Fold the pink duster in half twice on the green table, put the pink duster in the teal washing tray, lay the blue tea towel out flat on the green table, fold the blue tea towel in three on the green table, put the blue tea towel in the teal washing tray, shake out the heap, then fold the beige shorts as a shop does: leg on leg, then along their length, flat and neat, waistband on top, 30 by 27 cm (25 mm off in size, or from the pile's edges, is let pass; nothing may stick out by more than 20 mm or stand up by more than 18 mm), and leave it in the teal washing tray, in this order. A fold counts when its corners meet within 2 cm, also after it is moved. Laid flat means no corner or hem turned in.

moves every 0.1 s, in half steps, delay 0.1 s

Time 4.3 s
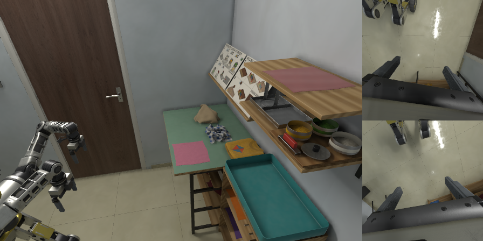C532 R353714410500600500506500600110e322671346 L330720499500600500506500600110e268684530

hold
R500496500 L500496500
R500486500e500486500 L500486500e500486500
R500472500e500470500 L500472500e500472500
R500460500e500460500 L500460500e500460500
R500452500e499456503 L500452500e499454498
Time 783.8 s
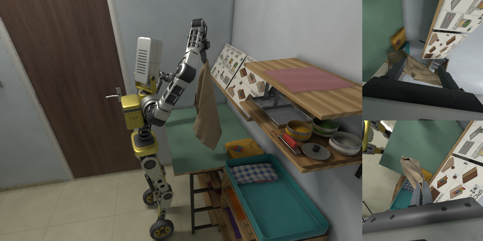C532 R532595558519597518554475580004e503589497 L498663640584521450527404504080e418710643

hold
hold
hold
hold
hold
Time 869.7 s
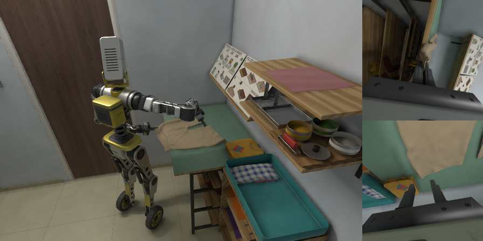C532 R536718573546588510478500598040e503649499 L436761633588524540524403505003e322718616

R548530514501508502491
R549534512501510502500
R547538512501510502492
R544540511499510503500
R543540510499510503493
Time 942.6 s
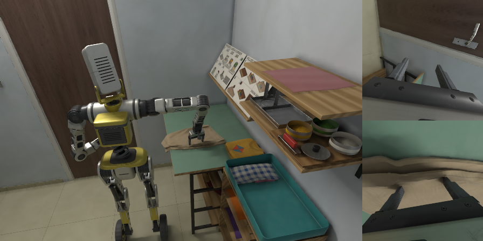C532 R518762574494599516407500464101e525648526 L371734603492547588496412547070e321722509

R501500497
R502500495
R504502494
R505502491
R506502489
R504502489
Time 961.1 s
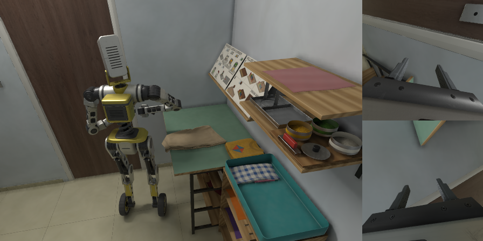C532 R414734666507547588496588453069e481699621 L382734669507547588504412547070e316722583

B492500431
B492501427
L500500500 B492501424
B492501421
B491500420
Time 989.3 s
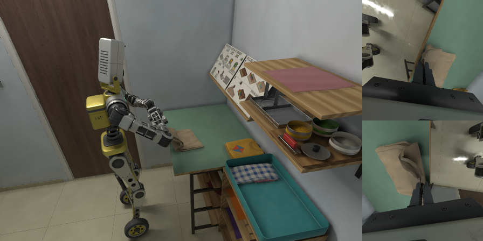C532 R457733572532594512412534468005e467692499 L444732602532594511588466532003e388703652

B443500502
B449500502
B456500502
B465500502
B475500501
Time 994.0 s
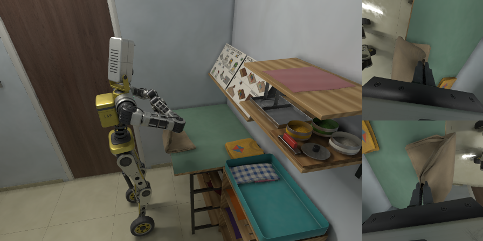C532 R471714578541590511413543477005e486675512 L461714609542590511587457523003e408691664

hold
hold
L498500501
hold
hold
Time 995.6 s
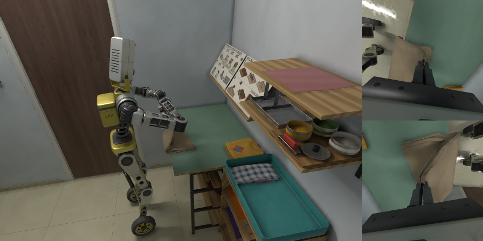C532 R479721580526596507408527472005e490673509 L469721612526596508592473528003e414689664

R530532509492496523500 L533532510492496523500
R531532511492496523500 L533534510494498522500
R531532511494498520500 L533534512494498520500
R533532510495498518500 L535532511493498518500
R533530510495500518500 L534530509495498518500
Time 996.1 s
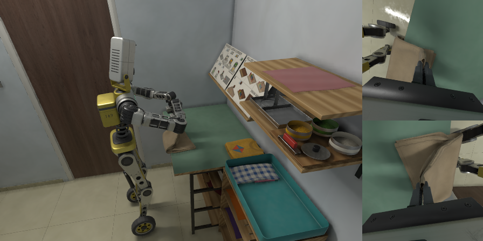C532 R488730583505600501405505469005e489675509 L478730614505600501595495532003e421690660

R533530510495500518500 L533532510495500518500
R533532510495500518500 L533532512495500518500
R528528510495500518500 L531528511496500515500
R526524509496500515500 L526524509495500513500
R520518506498498510500 L520518506496500511500
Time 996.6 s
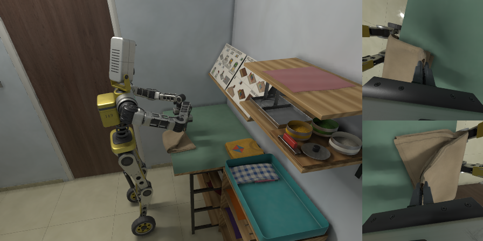C532 R496739585488599496406487469005e487678516 L487739617489599496594512532003e429689653

R513514505498498505500 L515512504499500507500
R507506501497500503500 L508506503
L503502501
L500500500498498501500
hold
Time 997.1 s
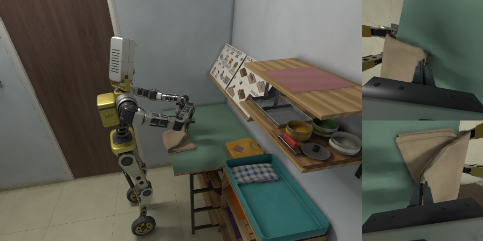C532 R499741586484599494407483468005e486678521 L490741618484599495593517531003e432689650

R500500500
hold
R497500499 L497500499 B501500500
R495500498 L495500498 B502500500
R492500497 L492500497 B504500500
R488500497 L488500497 B506500500
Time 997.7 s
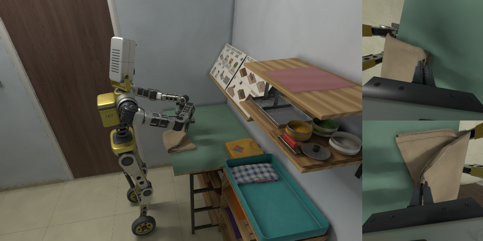C532 R499741586484599494407483468005e486678521 L489741618484599494593517532003e432689650

R484500494 L485500496 B508500500
R482500493 L482500495 B510500500
R480500494501500502500 L480500494 B511500500
R477500492 L477500492 B512500500
R474500491 L472500490 B514500500
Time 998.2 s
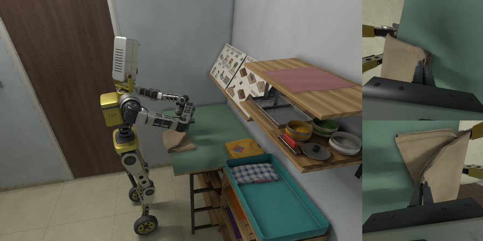C532 R498741586484599495407483468005e491680519 L490741618484599494593517532003e434690653

R472500490 L472500490 B515500500
R471500489 L472502490 B515500500
R469500489 L469500489 B515500500
R467500490e502500488 L467500490 B516500500
R469500489 L469500489 B516500500
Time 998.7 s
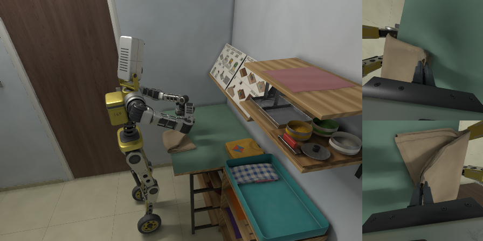C532 R498741586484599495407483468005e498682517 L489741618484599494593517532003e437693658

R471500489 L469500489 B516500500
R469500489 L469500489 B516500500
R470498491 L471500489 B515500500
R472500490 L474500491 B514500500
R474500490 L474500491 B513500500
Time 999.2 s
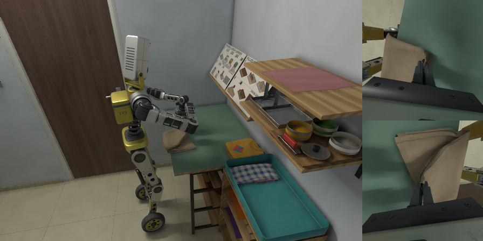C532 R498741586484599495407483468005e506682517 L489741618484599494593517532003e440694663

R476500491 L474500491 B512500500
R480500494 L477500492 B511500500
R482500493 L482500495 B510500500
R484500494 L485500496 B509500500
R487500495 L488500497 B507500500
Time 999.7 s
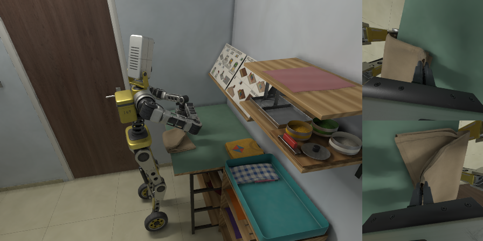C532 R498741586484599495407483468005e512684517 L489741618484599494593517532003e443696667

R490498498 L490500498 B504500500
R495498498 L495500498 B502500500
R497500499
L499500498
hold
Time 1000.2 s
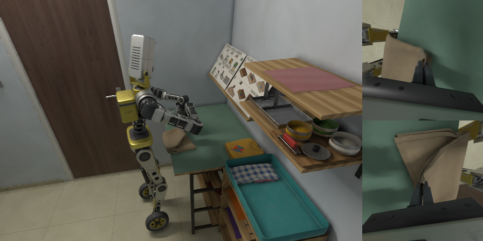C532 R498741586484598495407483468005e514684517 L489741618484598494593517532003e444696668

hold
hold
R505504502500500504500 L505504502500500504500
R511510504497500508500 L512510503497500508500e515490500
R518514505496500511500 L518514505496500511500e523484499
R520516506495500513500 L520518506495500513500e525488491
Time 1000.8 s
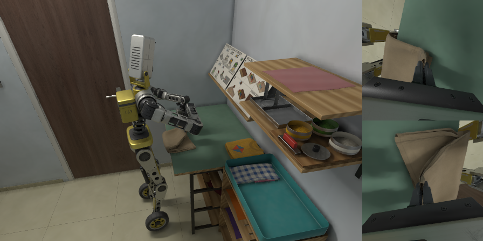C532 R499742586481598494407480468005e514685518 L490742618481598493593520532003e445695668

R522520506495500518500 L522520506494500516500
R523522508495500518500 L525522507495500518500
R526522509495500518500 L526522509495500518500
R526522509494500516500 L523522508494500516500
R525524507496500515500 L523522508494500516500
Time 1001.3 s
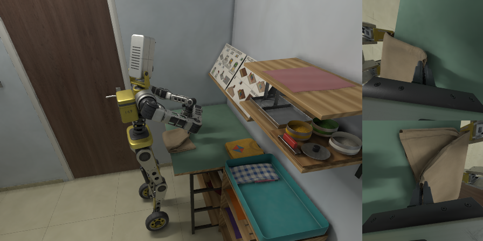C532 R505748588466593489412464470005e512686524 L496748620466593488588536530003e453694663

R523524508496500515500 L525524507496500515500
R523524508495500513500 L525524507496500515500
R523524508495500513500 L523524508495500513500
R523522508495500513500 L518522507496500511500
R520520506496500511500 L518520505498500510500
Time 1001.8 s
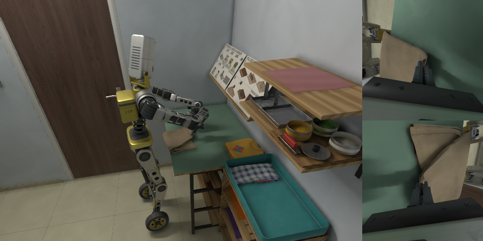C532 R512754590453587484418451472005e509687536 L503754622453587483582550528003e462693654

R515516504496500506500 L515516504497500508500
R512510502498500505500 L510512502498500505500
R506504499
L503500501501500502500
L501500502
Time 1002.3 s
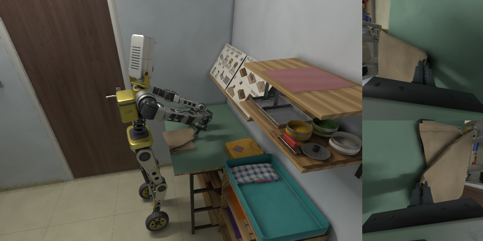C532 R515758591447583482422444473005e504685548 L506758623447583482579556527003e467692646

hold
R500502500498500501513 L497500499500500500515
R496498500 L495496498
R488492498500500500500 L489492496
R489492496 L489492496
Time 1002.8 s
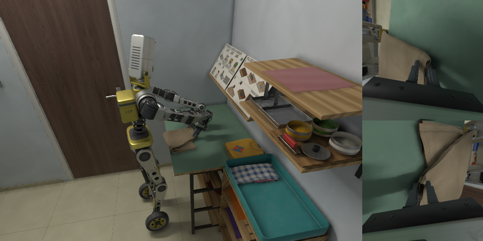C532 R515758591447583482422444473018e504685548 L506758623447583482578556527018e467692647

L495496498
R503498501501500497500 L503500503501500497500
R512500503502500495500 L511500506501500493500
R520498506504500489500 L521498508504500489500
R526494510506500484500 L528496510506500484500
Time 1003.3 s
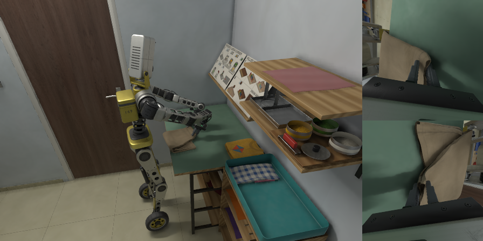C532 R515757591449584483420446473018e506686544 L505757623449584482580554527018e465692649

R528490510507500482500 L527490508507500482500
R528484510506500480500 L528484510506500480500
R523478508506500480500 L521478508506500480500
R515474504506500480500 L512474503506500480500
R508470503506500480500 L505470502506500480500
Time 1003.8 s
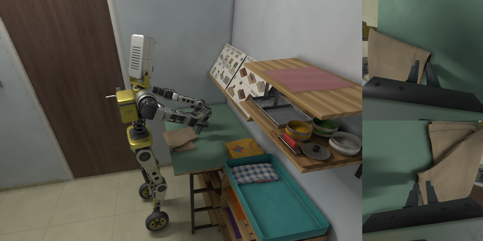C532 R522753594464593488412462470018e509683538 L513753625464593488588538530018e464690653

R505468502507500482500e521484463 L503468503506500480500
R505472502506500484500 L503472501506500484500
R504474500503500488500 L503474501503500488500
R503480501502500490500 L503478501502500490500
R501484502503500492500 L503484501502500495500
